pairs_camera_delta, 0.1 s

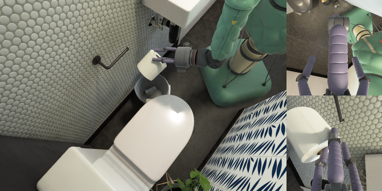R 61 -176 761, -90 -14 41, -38 -22 -90, 36. L 967 -125 466, 7 31 95, -98 22 0, 102. Camera 1460, -7 -31 -95

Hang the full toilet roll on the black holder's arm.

R: position x=-1 y=-38 z=-1 rotation rx=-6.0 ry=-7.3 rz=+8.6 grip=-8 | L: position x=+0 y=+0 z=+0 rotation rx=-0.1 ry=-0.1 rz=+0.0
